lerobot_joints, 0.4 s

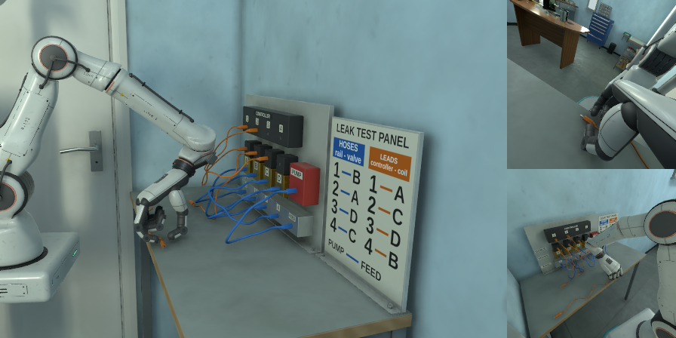R joints -10 17 110 -53 108 144, 452 -43 8, 8 -23 -97, -93 -37 1, 10, tips 24 44 155, 25 89 157, 9 62 105, -14 57 94, -30 56 85. Torso joints 403. Base. Camera 545 -1131 436, 12 97 -21, 99 -12 2
{"j1.pos": -9.7, "j2.pos": 17.0, "j3.pos": 109.9, "j4.pos": -52.8, "j5.pos": 107.7, "j6.pos": 144.4, "grip.pos": 7, "thumb_x.pos": 24.3, "thumb_y.pos": 44.3, "thumb_z.pos": 154.7, "index_x.pos": 25.0, "index_y.pos": 88.6, "index_z.pos": 156.9, "middle_x.pos": 9.0, "middle_y.pos": 61.5, "middle_z.pos": 105.3, "ring_x.pos": -13.7, "ring_y.pos": 56.9, "ring_z.pos": 94.3, "little_x.pos": -29.8, "little_y.pos": 55.7, "little_z.pos": 84.8, "t1.pos": 403.4, "forward.pos": 0.0, "left.pos": 0.0, "turn_left.pos": 0.0}

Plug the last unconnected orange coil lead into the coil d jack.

{"j1.pos": -9.4, "j2.pos": 17.6, "j3.pos": 110.5, "j4.pos": -52.1, "j5.pos": 106.0, "j6.pos": 145.4, "grip.pos": 7, "thumb_x.pos": 24.4, "thumb_y.pos": 44.1, "thumb_z.pos": 154.9, "index_x.pos": 24.9, "index_y.pos": 88.4, "index_z.pos": 156.8, "middle_x.pos": 8.7, "middle_y.pos": 61.6, "middle_z.pos": 105.6, "ring_x.pos": -13.8, "ring_y.pos": 56.9, "ring_z.pos": 94.3, "little_x.pos": -29.9, "little_y.pos": 55.8, "little_z.pos": 84.4, "t1.pos": 403.4, "forward.pos": 0.0, "left.pos": 0.0, "turn_left.pos": 0.0}
